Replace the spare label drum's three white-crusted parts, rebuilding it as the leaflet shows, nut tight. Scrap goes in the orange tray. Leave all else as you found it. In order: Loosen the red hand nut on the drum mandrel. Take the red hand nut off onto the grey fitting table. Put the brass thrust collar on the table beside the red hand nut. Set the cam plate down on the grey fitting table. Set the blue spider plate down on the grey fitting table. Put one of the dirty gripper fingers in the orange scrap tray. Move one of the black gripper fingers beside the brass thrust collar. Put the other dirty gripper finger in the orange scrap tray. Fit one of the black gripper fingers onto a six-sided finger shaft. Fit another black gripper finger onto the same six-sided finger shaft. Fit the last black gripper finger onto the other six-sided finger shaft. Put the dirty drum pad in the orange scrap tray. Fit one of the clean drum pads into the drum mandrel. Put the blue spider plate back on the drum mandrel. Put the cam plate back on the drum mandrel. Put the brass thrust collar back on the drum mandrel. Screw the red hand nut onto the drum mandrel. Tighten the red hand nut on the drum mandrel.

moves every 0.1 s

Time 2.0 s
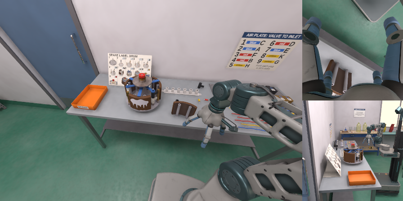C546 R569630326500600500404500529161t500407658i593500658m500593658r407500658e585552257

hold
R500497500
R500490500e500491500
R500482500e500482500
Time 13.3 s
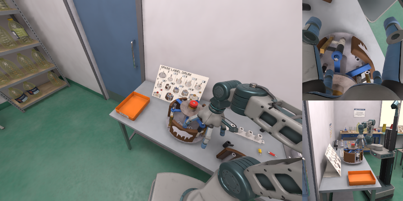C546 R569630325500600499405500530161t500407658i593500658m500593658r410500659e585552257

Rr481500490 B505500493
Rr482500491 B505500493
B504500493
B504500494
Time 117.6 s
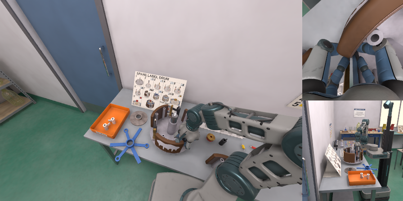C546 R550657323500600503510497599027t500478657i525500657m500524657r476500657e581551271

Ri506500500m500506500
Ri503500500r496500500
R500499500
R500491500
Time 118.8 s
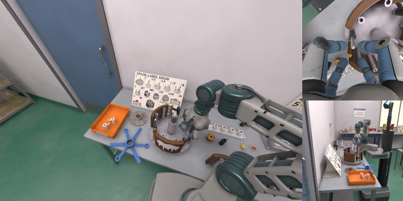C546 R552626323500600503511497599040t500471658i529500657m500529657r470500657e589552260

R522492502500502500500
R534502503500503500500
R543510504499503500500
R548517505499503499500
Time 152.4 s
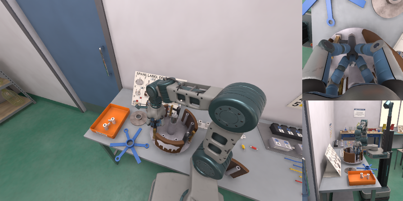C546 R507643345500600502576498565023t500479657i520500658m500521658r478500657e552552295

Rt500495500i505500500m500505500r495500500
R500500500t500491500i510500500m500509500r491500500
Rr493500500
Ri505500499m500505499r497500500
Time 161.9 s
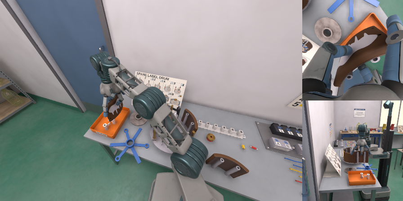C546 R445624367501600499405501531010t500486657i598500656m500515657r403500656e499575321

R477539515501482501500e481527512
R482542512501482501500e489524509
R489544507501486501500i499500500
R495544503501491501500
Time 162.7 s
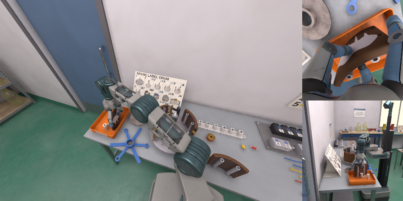C546 R438656371500600500400500506010t500486657i597500656m500515656r403500656e494589326

R501510500
R501509500t500508496m500487493
R500505500t500503499m500495498
Rt500499500m500501500
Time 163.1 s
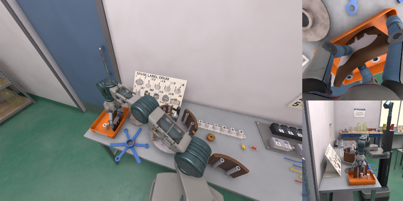C546 R438659371500600500400500506011t500486657i597500656m500516657r403500656e494590326

Rt500497500m500503500
Rt500495500m500505500
Rt500487500i513500493m500512500r487500493
Rt500488500i515500492m500509500r483500490
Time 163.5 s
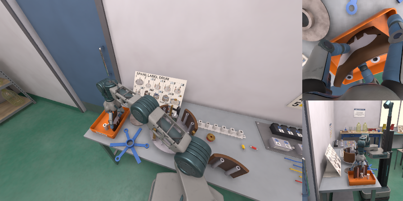C546 R438659371500600500400500506028t500476657i603500653m500523657r397500653e494590326

Rt500493500i519500488r479500486
R501499500i516500489m500502500
R501491500i512500491r489500492
R500480500i508500494
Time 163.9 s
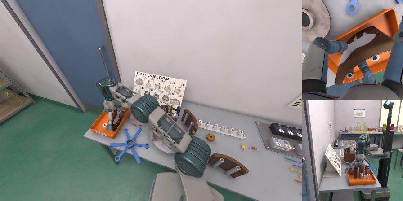C546 R439656371500600500400500506036t500472657i621500641m500527657r379500641e495590326

R500466500r496500496
R501455499500502500500i502500498e495478493
R506449495500507500500e499471490
R512448490500513500500e505475489
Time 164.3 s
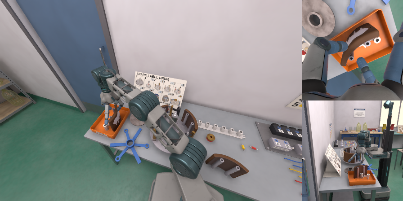C546 R440637370500600500401500513036t500472657i624500639m500527657r376500639e494582324

R521452486500516500500e518476489
R528458481500517500500
R536463477500518499500
R541468474499519499500
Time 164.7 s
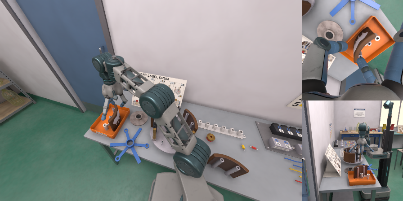C546 R453619361500600501408499538036t500472657i624500639m500527657r376500639e506569318

R544474474499519500500
R546479474499518500500
R549483476499518499500
R551486477499518499500
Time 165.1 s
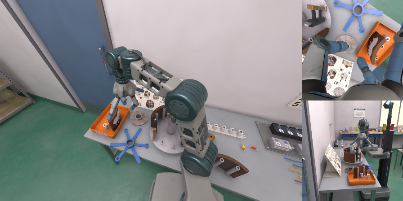C546 R470611352499600501420499559036t500472657i624500639m500527657r376500639e526557307

R552490479499518499500
R553492479499517499500e549490478
R553495480499516499500e551494481
R555497481499515499500e550496482
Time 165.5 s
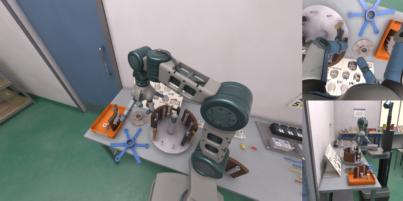C546 R492608343499600501437499578036t500472657i624500638m500527657r376500639e547552296

R554498481499514499500e548497479
R553500480500514500500e547498476
R553501480500513500500e545498471
R554502479499513499500
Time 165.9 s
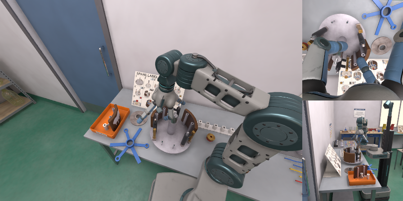C546 R518608333499600501457499590036t500472657i624500638m500527657r376500639e568551285

R553504479499512499500
R552505478499512499500
R552505477499512500500
R551506476500512500500
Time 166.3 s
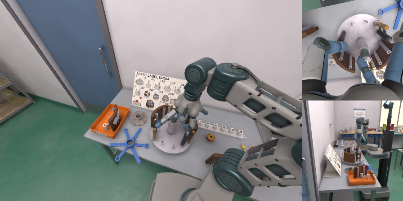C546 R540610323499600501474499597036t500472657i624500638m500527657r376500639e584551269

R550508476499512499500
R549509475499512499500
R549510475499513499500e517505456
R549511474500513500500e512505455
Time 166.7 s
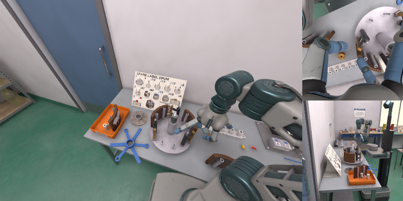C546 R562615312500600501493499600036t500472657i624500638m500527657r376500639e593555250

R548513475500513500500e505505456
R548515475499514499500
R547517477499516499500
R547521480500516500500
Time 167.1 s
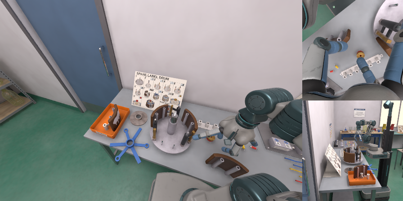C546 R582621302500600500515500599036t500472657i624500638m500527657r376500639e592556231

R546526482500517500500
R543529485500518499500
R536532490500518499500
R528533493500517499500
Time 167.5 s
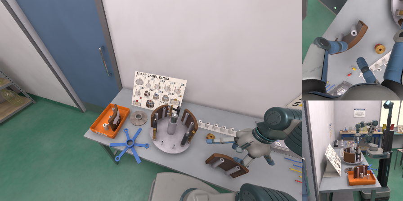C546 R598633296499600500537500593036t500472657i624500638m500527657r376500639e584555226

R517528496500513499500e501494508
R507520499500509499500e505494507
R502511501
hold
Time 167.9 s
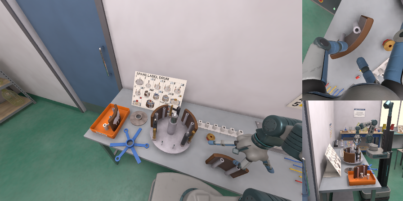C546 R603642295499600500550500587036t500472657i624500638m500527657r376500639e584553229

R499500500500500499500
hold
hold
R499509502
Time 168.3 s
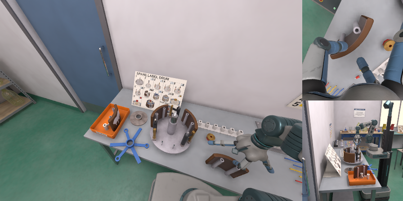C546 R603642295500600500550500587036t500472657i624500638m500527657r376500639e584553229

R499518502e505495510
R499525502e507494514
R499529500t500504500m500496500e507495516
R500527500
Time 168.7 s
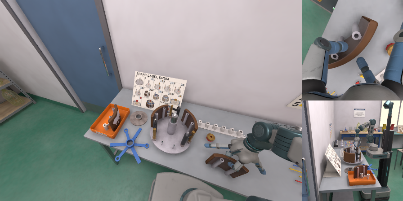C546 R602654295500600499550500587032t500474657i624500638m500525657r376500639e587551235

R500522500t500504500
R500516500t500504500m500496500
R500510500t500504500m500496500
R500505499501499500500t500504500m500496500
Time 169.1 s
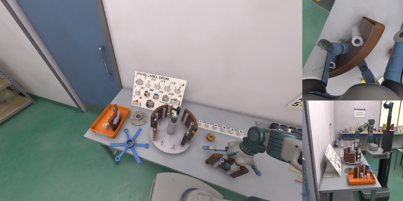C546 R602660295500600500550500587023t500479657i624500638m500521657r376500639e588551240

R500501500t500504500m500496500
Rt500504500m500496500
Rt500505500m500501500
Rt500505500
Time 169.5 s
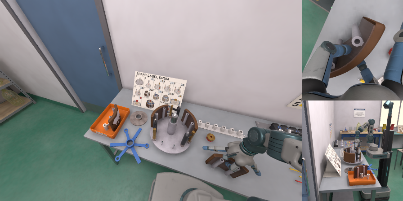C546 R602660295500600500549499587016t500484657i624500638m500520658r376500639e588551240

Rt500505500
Rt500500499m500499500
Rt500503498i499500501m500491497r501500501
Rt500507495i496500504m500484493r504500504
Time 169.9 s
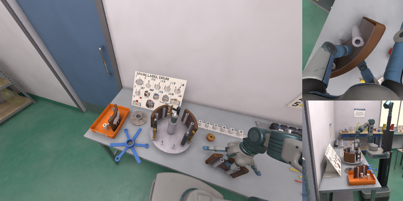C546 R602660295500600500549499587014t500486657i623500639m500518657r377500639e588551240

Rt500511494i493500506m500482491r507500506
R500500500t500511494i493500506r507500506
Ri493500506r507500506
Ri493500505r507500505
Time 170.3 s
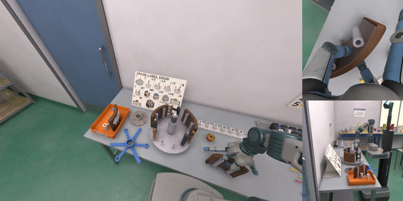C546 R602660295500600500549499587011t500487656i615500646m500517656r385500646e588551240

R500498500i494500505r506500504
R500491500500499500500i495500504r505500504
R500483500500498500500i494500504r507500504
R499474500500494500500i498500501r506500504
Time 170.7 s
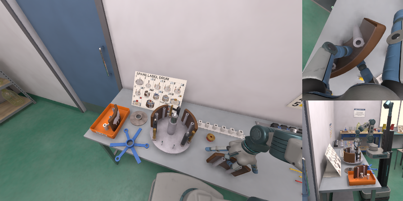C546 R602655295500600501547499588010t500487656i608500651m500516656r392500651e588551237

R498468500499489500500r503500502
R496464501499485500500i498500501r504500502
R494462503500482500500i496500503r502500501
R491462504500481500500
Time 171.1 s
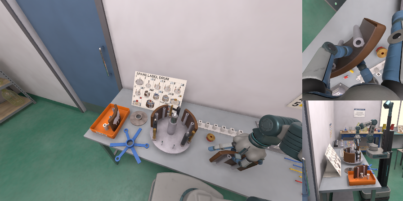C546 R600639296500600501525499597010t500487656i606500652m500516656r396500653e586552229

R490464504499481500500r502500501
R489466505499481500500i502500498
R489468506499481500500i505500497r502500501
R488470506500482500500
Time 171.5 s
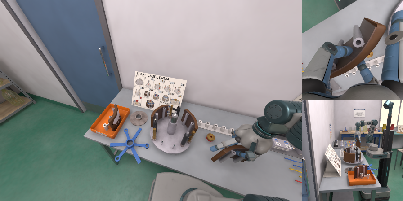C546 R596625298501600500497500600010t500487656i607500651m500516656r398500654e587553226

R488472508500482501500r502500501
R487473509499481501500
R487474510499481500500
R486476511500481500500
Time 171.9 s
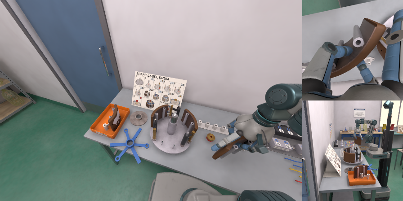C546 R590614302500600500469500595010t500487656i609500650m500516656r399500655e589553229

R486477512500482500500e503495513
R486478512500482500500
R485480513500481500500
R484481513500481500500
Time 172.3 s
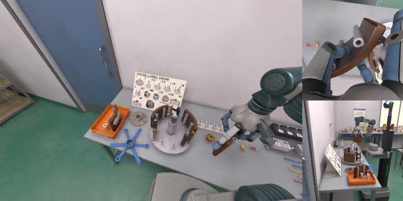C546 R584606306500600501447500585010t500487656i609500650m500516656r399500655e590553235

R483481514499482500500
R482482514499482500500
R481483513500481500500
R480485511500481500500
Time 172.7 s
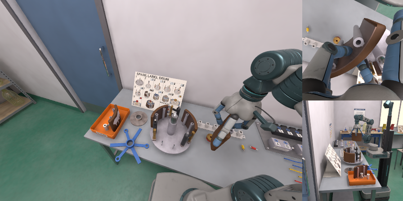C546 R576598313500600500423500564010t500487656i609500650m500516656r399500655e590552244

R479486511500482500500
R477487510500482500500
R477487508500481500500
R476488506500481500500
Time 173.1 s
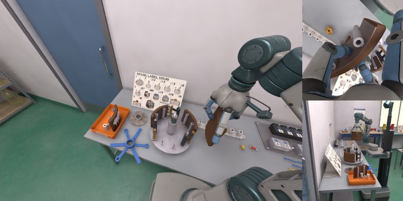C546 R566592317500600500408500540010t500487656i609500650m500516656r399500655e590551252

R476490505500482500500
R476491503500482500500
R476492501500482500500
R476493499500481501500
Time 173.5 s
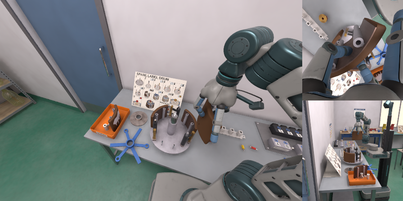C546 R555589318501600500401501513010t500487656i609500650m500516656r399500655e588551259

R477494498500481501500
R478495497500481500500
R478497497500482500500
R479498497500482500500e493503509
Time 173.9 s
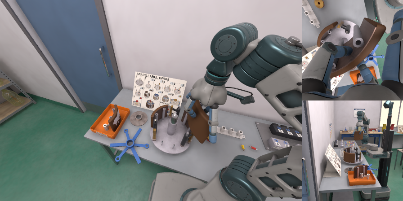C546 R546587317500600500401500484010t500487656i609500650m500516656r399500655e587551264

R480499496500481500500
R482501495499481500500
R482503497499482501500
R482505497500482501500
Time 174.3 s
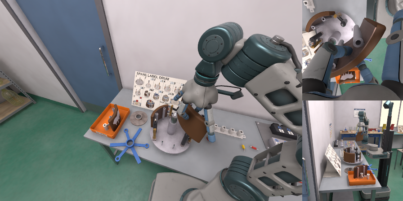C546 R538587315500600500409500457010t500487656i609500650m500516656r399500655e584551267

R484506496500481500500
R485508498500481500500
R485510499500482500500
R486512499500482500500
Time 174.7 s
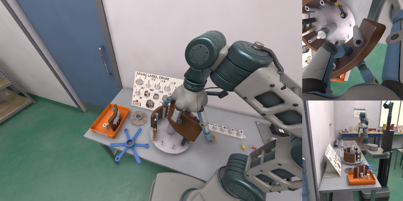C546 R531591315501600500425500434010t500487656i609500650m500516656r399500655e582551270

R487515500500481501500
R489518501500481501500
R490521501500482500500
R491525501500482500500
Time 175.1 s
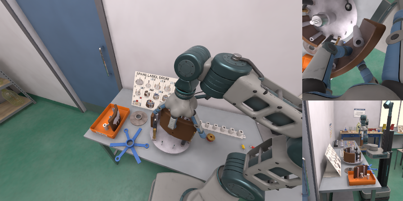C546 R527599315500600500444500417010t500487656i609500650m500516656r399500655e581551271

R492529502500482500500
R495530501500484501500
R498529500501487501500
R500529500500492500500m500486493r502500501
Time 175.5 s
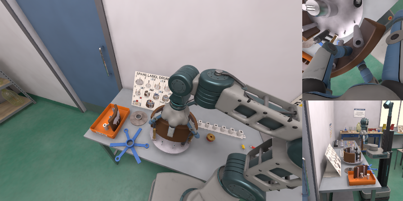C546 R524613315500600500467500406010t500487656i609500650m500516656r399500655e581551271

R500530500500497500500
R500532500
R501531500e496501496
R501527500
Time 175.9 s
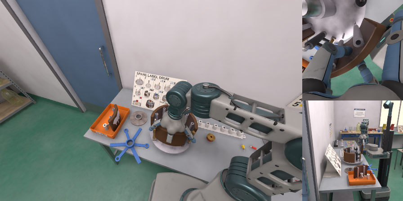C546 R524627316500600500468500405010t500487656i609500650m500516656r401500655e580551271

R501521499
R500511500
hold
hold
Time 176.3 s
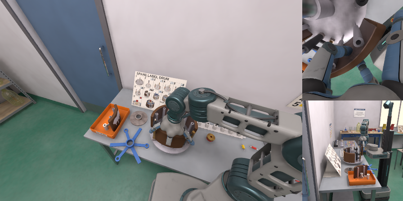C546 R524632315500600500468500405010t500487656i609500650m500516656r401500656e579551271

R500499500
hold
R501501500
R501503500500499500500
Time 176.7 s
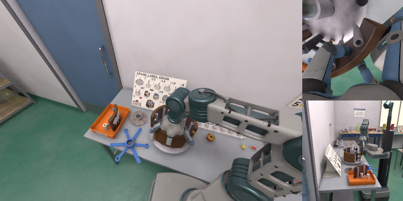C546 R524632316500600500468500405010t500487656i609500650m500516656r401500656e579551271

R501504500
R500504500
R500504500
R500504500
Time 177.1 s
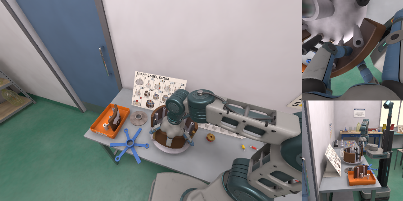C546 R524634316500600500469500405010t500487656i609500650m500516656r401500656e578551271

R500504500
R500504500
R500504500
R500504500
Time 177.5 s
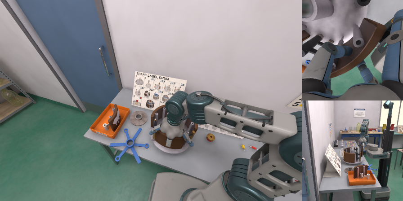C546 R524636316500600500469500405010t500487656i609500650m500516656r401500656e578551272

R500504499
R500503499
R501502500
hold
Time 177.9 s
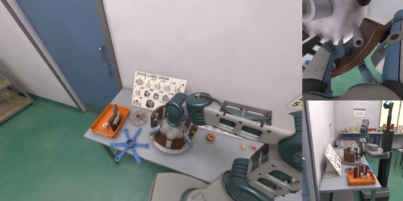C546 R525638316500600500469500405010t500487656i609500650m500516656r401500656e578551272

R500499500
hold
hold
hold
R500506500
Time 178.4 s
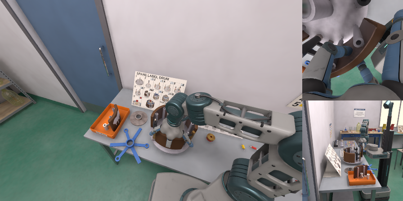C546 R524638315500600500469500405010t500487656i609500650m500516656r401500656e578551272

R500513499
R500518499
R500520499
R499516499
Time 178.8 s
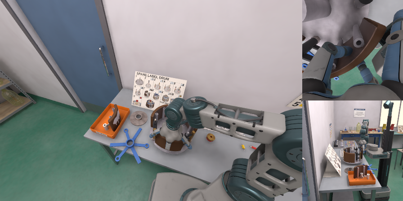C546 R524645315500600500469500405010t500487656i609500650m500516656r401500656e575552273

R500511499
R500508500
R500508500t500508496m500489495
Rt500503499m500496499
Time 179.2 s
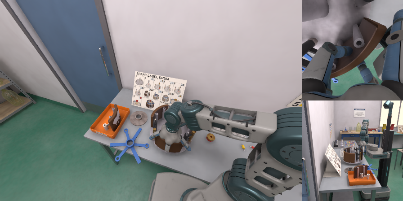C546 R524650315500600500469500405010t500487656i609500650m500516656r401500656e574552275

Rt500499500m500501500
R500500500t500497500m500503500
Rt500495500m500505500
Rt500489500i507500495m500509500r488500493
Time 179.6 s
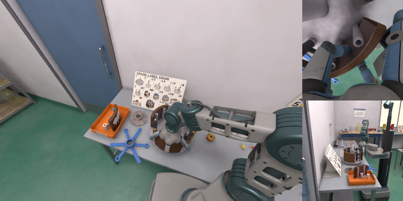C546 R524650315500600500469500405017t500484656i609500650m500520657r401500656e574552275

Rt500490501r485500491
Rt500494501m500504500r485500491
R500499500i506500495r487500490
R500493500i506500495r490500492
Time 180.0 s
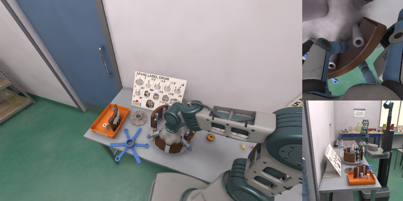C546 R524650315500600500469500405032t500475657i615500646m500526657r387500647e574552275

R500485500i506500495r493500494
R500477500i505500495r495500495
R500472500i504500496
R500475500r498500498
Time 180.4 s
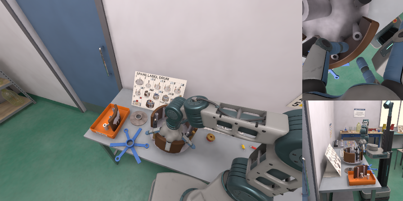C546 R524641315500600500469500405032t500475657i623500639m500526657r378500639e577551272

R500482500
R500490500r499500499
hold
hold
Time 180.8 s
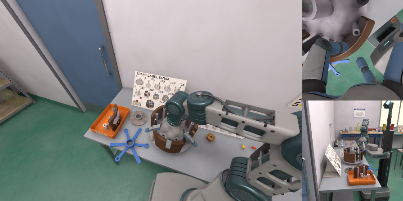C546 R524636315500600500469500405032t500475657i624500638m500526657r376500638e578551272

hold
Rt500496501i499500501m500503502r501500501
Rt500480506i492500507m500519506r508500507
Rt500456506i481500514m500540506r519500514
Rt500449502i474500517m500558500r526500517
